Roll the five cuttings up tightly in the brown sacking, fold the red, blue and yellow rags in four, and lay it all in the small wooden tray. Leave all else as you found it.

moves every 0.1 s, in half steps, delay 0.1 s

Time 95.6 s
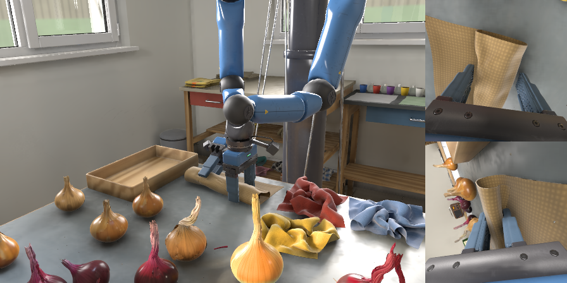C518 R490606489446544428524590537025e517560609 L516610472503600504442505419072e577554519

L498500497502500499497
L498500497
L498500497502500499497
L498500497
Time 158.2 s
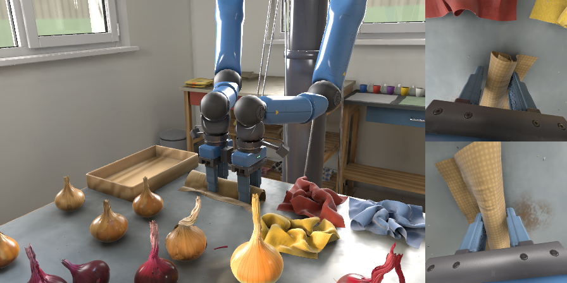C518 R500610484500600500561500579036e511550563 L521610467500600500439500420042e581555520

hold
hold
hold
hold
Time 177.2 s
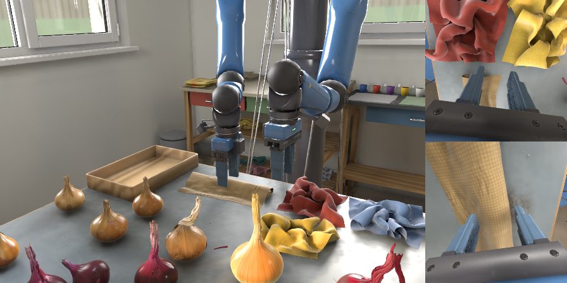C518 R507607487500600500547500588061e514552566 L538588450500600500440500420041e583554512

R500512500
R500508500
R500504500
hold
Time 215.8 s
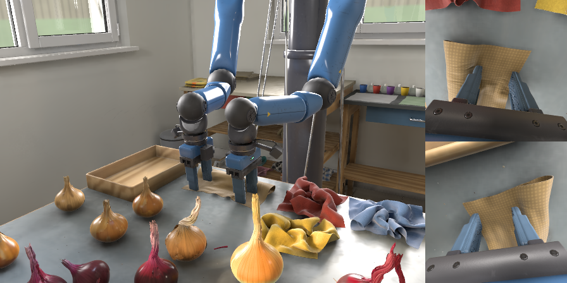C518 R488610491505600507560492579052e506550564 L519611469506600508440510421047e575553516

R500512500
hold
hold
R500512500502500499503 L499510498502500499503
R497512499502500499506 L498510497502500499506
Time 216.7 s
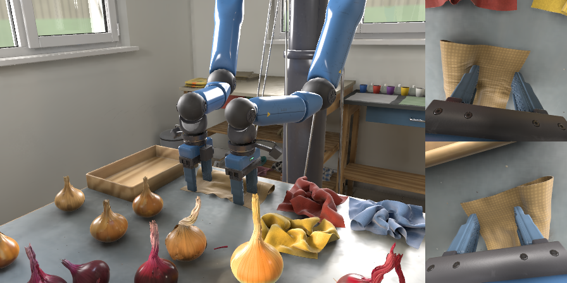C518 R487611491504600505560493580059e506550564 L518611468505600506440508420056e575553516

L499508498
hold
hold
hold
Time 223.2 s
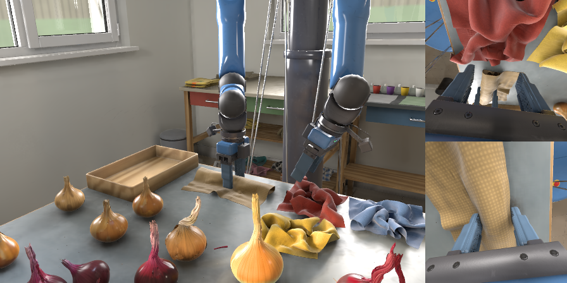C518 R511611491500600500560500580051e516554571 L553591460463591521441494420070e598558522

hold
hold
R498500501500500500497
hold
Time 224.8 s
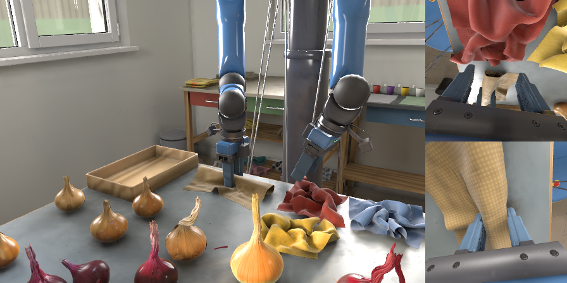C518 R511610491500600500560500580037e516554571 L553591460463591521441494420070e598558522

R500502500500500500497
hold
hold
hold
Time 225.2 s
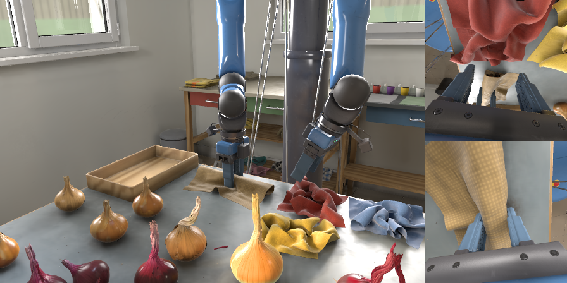C518 R511611491500600500560500580037e516554571 L553591460463591521441494420070e598558522

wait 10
R500500500
R500498500
R500496500
R500496500
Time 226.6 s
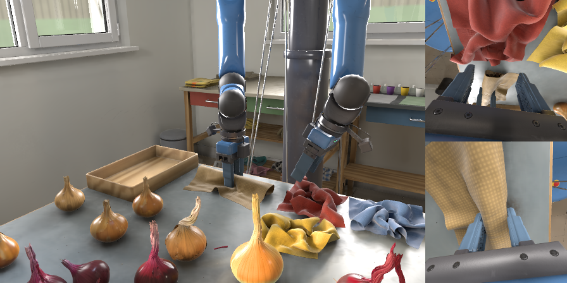C518 R511610491500600500560500580037e516554571 L553591460463591521441494420070e598558522

R500494500
R500494500500500500497
R499492498
R499492498500500500497
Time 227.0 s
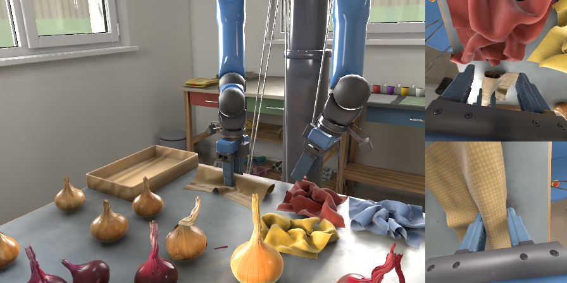C518 R511609491500600500560500580037e516554571 L553591460463591521441494420070e598558522

R500492500
R500490500
R500490500
R497490499
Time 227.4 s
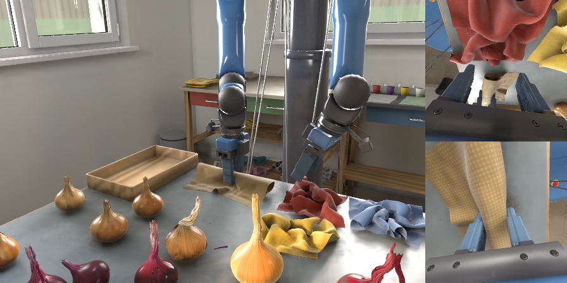C518 R511608491500600500560500580036e516554571 L553591460463591521441494420070e598558522

R497490499
R497490499
R497488499
R496488498
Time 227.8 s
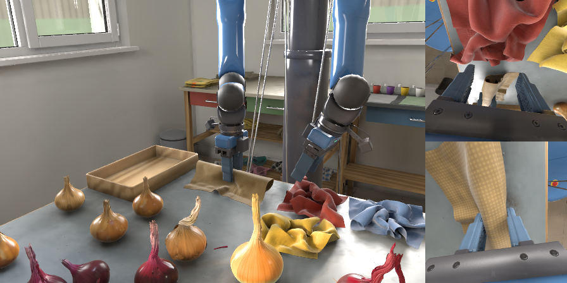C518 R511606491500600500560500580036e515553570 L553591460463591521441494420070e598558522

R496488498
R497488499
R499490498
hold
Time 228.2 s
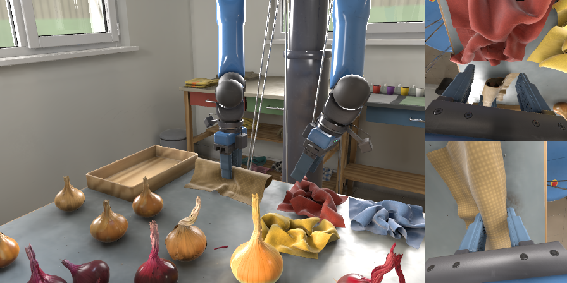C518 R510603491500600500560500580036e515553570 L553591460463591521441494420070e598558522

hold
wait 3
R494488502500510500500
R488478500500518500500
R487474499500522500497
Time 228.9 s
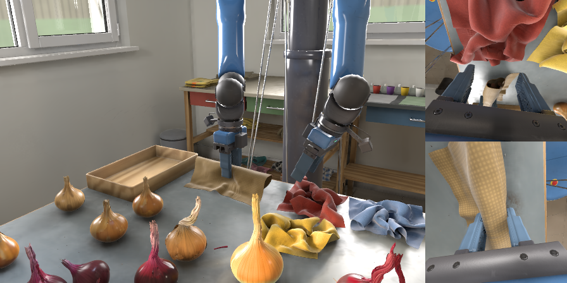C518 R509602490500600500563500578034e515553569 L553591460463591521441494420070e598558522

R487478499500522500500
R486480500500522500500
R484482501500522500500
R484486501500522500500
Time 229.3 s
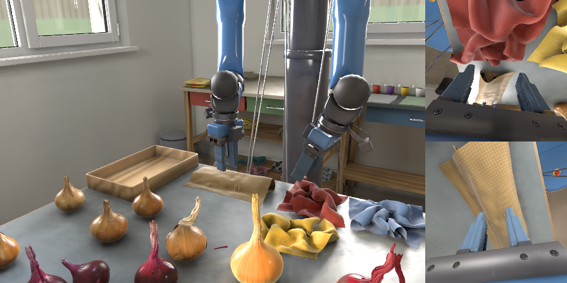C518 R506597490500600500575500566034e514553568 L553591460463591521441494420070e598558522

R485488503500524500500
R485492503500526500497
R489496502500518500500
R496498500500506500497
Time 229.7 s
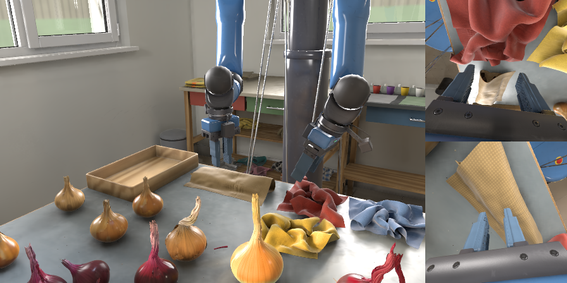C518 R503594490500600500586500551028e513552568 L553591460463591521441494420070e598558522

hold
R500500500500500500497
hold
R501500502500500500497
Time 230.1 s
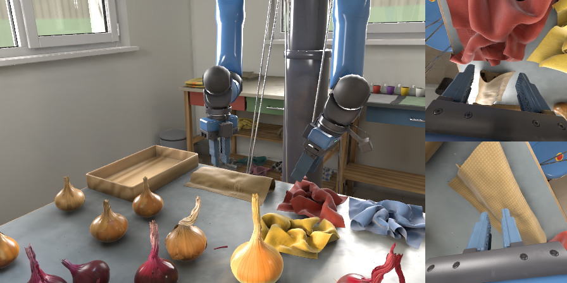C518 R502594490500600500588500548022e512552568 L553591460463591521441494420070e598558522

hold
R500498500500500500497
hold
R493500500502494499503 L486500504497500495494
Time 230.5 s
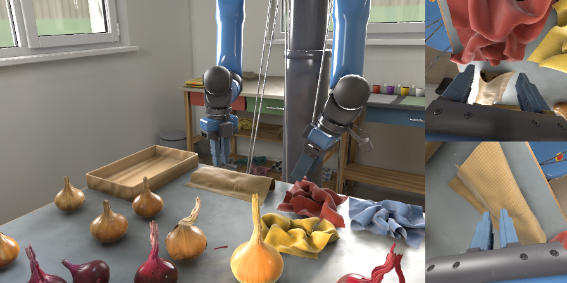C518 R502594491500600500588500548016e512552568 L553591460463591521441494420070e598558522

R484502501502486496500 L462500510494500487500
R477502501502482496500 L445500514493500481500
R474502500502480496500 L440498515490500480500
R474502500504478495497 L443498515490500480494
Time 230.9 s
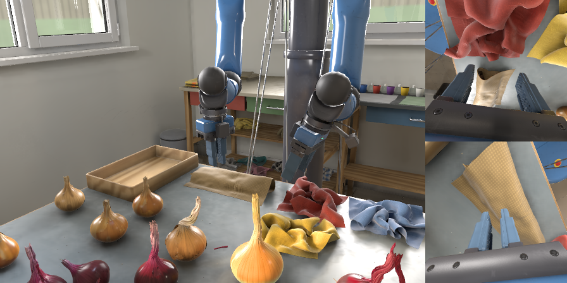C518 R499594491502600501583497556019e511552567 L546592462471594518440497420067e595558521

R477502501504478495500 L449500514491500479500
R479504501504480495500 L455500512493500481494
R481504500503482498500 L458502513496500483500
R481506500503484498495 L458506513500498486494
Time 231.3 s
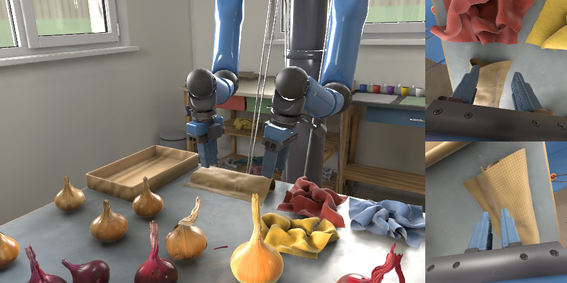C518 R494595491506600505573492568019e508550564 L534592465487598511440501420055e588557519

R481506500505484497500 L462512510503498486500
R483506499505484497500 L464516511502498484494
R484508498502484496500 L466518510502498484500
R486510500502482496500 L469520511503498486494
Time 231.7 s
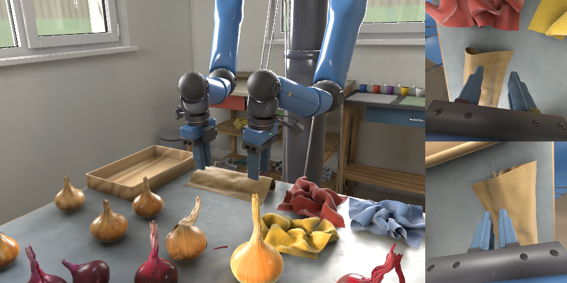C518 R490597490507599510563488577014e506548561 L525594467498599512442509419043e580554516

R486510500505482497500 L472522508501498487500
R491506501503488498500 L480518506501498490494
R496502500 L491508504500498496500
L498500501499500498494
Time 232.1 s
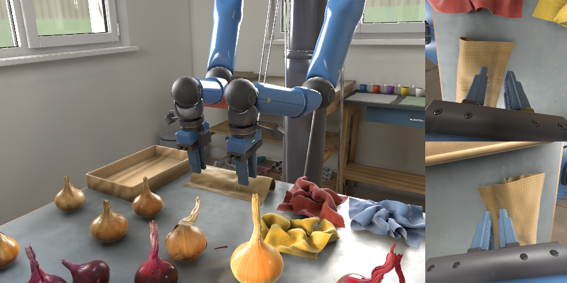C518 R487599490508599513553484583014e504547559 L519599469508599513444516419031e574551514

L503498501500500500500
L503498501500500500494
L501500502
L498500501500500500494
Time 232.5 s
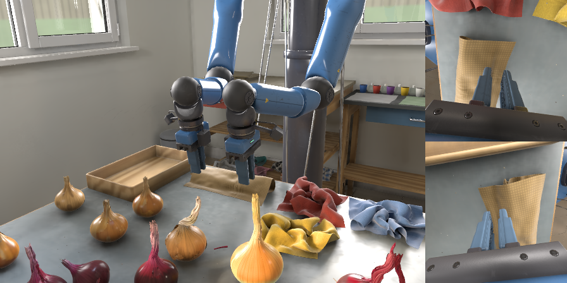C518 R487599490508599513553485584014e504547559 L519599469509599513445516418019e573551514

hold
R501500502 L500500500
R501504502502500499500 L500506500
R500512500 L501512502502500499500
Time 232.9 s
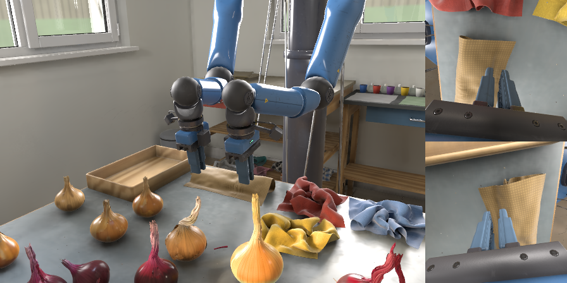C518 R487599490508599513553485583014e504547559 L519599469509599513445516418013e573551514

R500516500503502498500 L501516502503500498500
R500516500 L500516500503500498500
R500516500502502499500 L502516499503500498500
R501516502503502498500 L502514499503500498500
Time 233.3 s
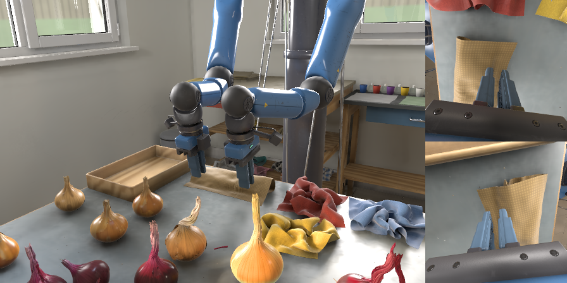C518 R487602490510598515553482583014e504546558 L519602470511598515445518419013e573551513

R501516502503502498500 L501514502503500498500
R500516500502504499500 L501516502503500498500
R500516500502502499500 L500518500
R501518502502500499500 L500518500502500499500
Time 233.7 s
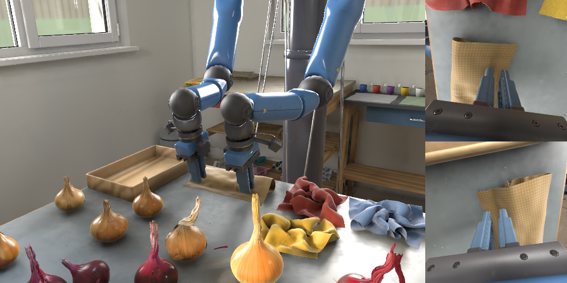C518 R487606491511598517555480581014e503546557 L519606470512598518445522419013e572550512

R501518502 L501518502
R501518502502500499500 L501518502502500499500
R500516500 L501516502502500499500
R500512500 L500512500502500499503
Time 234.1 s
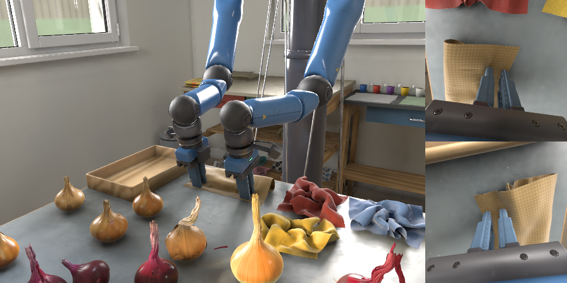C518 R487610491512598518555478581014e503545556 L519610470513597519445523420013e571550511

R500512500500500500503 L500512500
R498512497502500499505 L498512497500500500506
R497512495 L497510495498500501500
R497512495500500500509 L496510493498500501510
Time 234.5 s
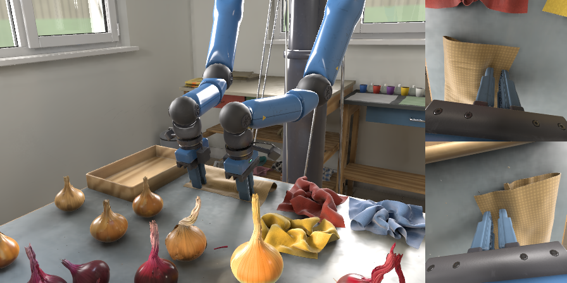C518 R487610490512598518555478581013e502544555 L519610470513597519445523419012e571549511

R495512496498500501500 L496512493498500501500
R495514496497500502504 L496512493497500502504
R494512494497500502500 L496512493497500502500
R494512494497500502504 L496512493497500502504
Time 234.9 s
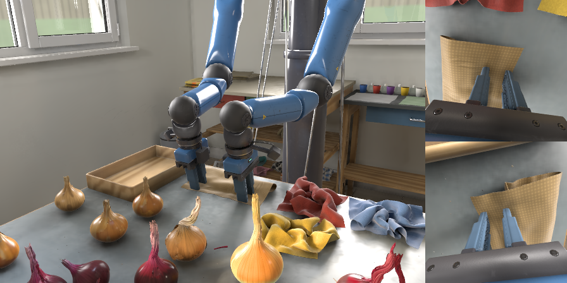C518 R486610489511598516555481581024e502544555 L518610469511598516445520419024e571549511

R494512494497500502500 L496512493497500502500
R495512496498500501503 L496512493497500502504
R495512496498500501500 L496510493498500501500
R494512494498500501500 L496510493498500501500
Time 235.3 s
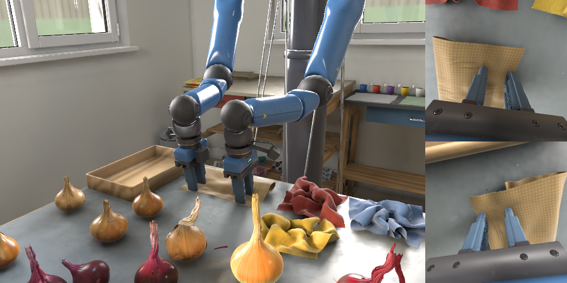C518 R485610488509599512555485582030e503545556 L517610467508599513444515418031e572550512

R495512496498500504500 L498510494497500502500
R497512499494500506500 L501510497493500504500
R498512501492500505500 L500510500492500505500
R499510503492500505500 L501508502492500505500
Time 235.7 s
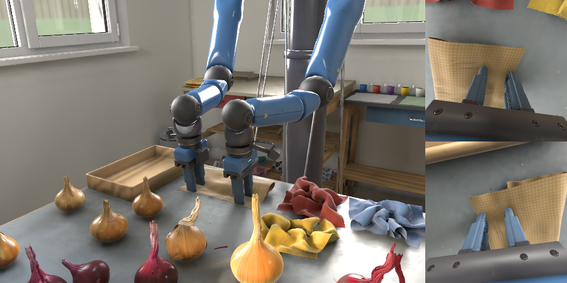C518 R485611487505599509556490582030e504546558 L517611466506599509444510418031e573551513

R499510503492500505500 L500508500490500507500
R501508502492500505500 L500506500490500507500
R501508502494500506500 L500506500493500504500
hold
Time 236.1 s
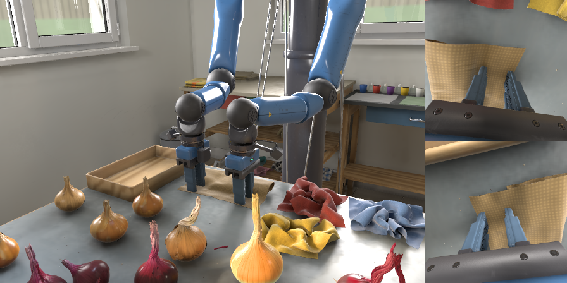C518 R485611487501600501556499583030e506549563 L517611466500600501444501417031e577554517

hold
hold
hold
R499506503500500500496 L501504502500500500495
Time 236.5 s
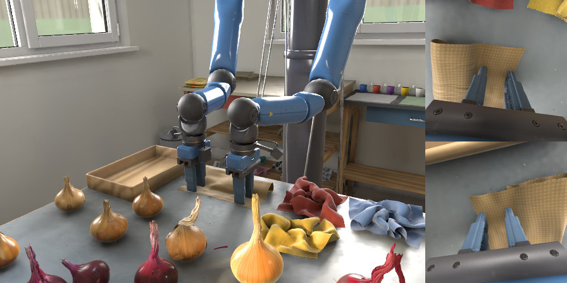C518 R485611487500600500556500583030e506550564 L516611466500600500444500417032e577554518

hold
R503506505500500500494 L502506503500500500494
R504506507500500500495 L505506504
R504506507500500500494 L505504504500500500494
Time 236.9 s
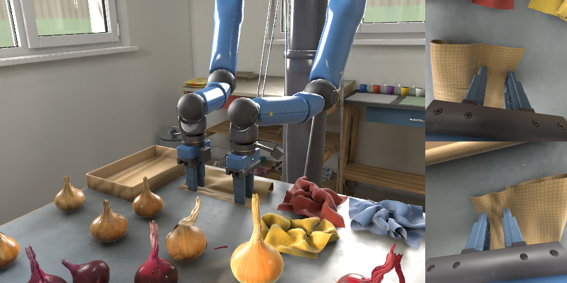C518 R485611487500600500556500583024e506550564 L517611467500600500444500417026e578554518

R503506505 L503504505
R503506505500500500495 L503504505500500500494
R504506507 L503504505
R503506505501500502496 L505504504499500498495
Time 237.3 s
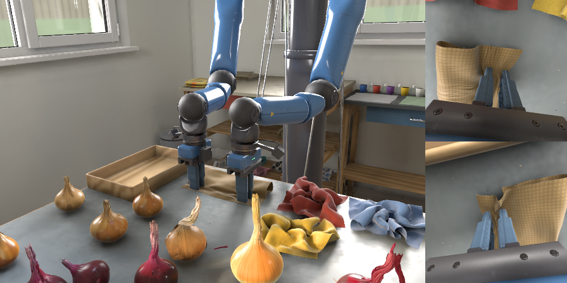C518 R485611488500600499556500583013e506551565 L517611467500600500444500417014e579554519

R504506507 L505504504
R503506505500500500497 L503504505500500500497
R503506505 L503504505
R503506505502500499497 L505504504500500500497
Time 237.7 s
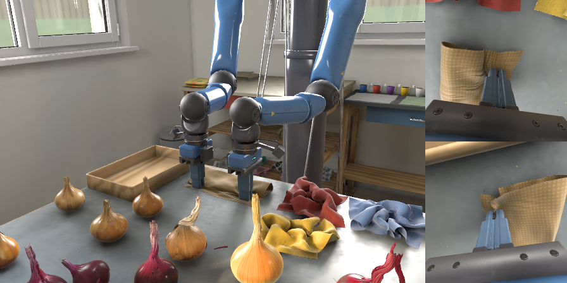C518 R486611489500600500556501583003e507551566 L518611468500600500444500417002e579555519

R504506507 L505504504
R504506507 L505504504
R503506505500500500500
L502504503
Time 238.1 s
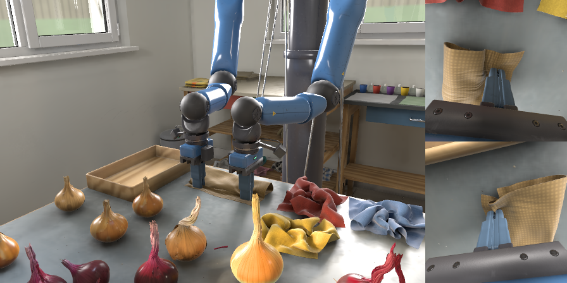C518 R486611490500600500556500583002e507551567 L519611469499600500444500417001e580555520

R502504503500500500504
hold
hold
hold
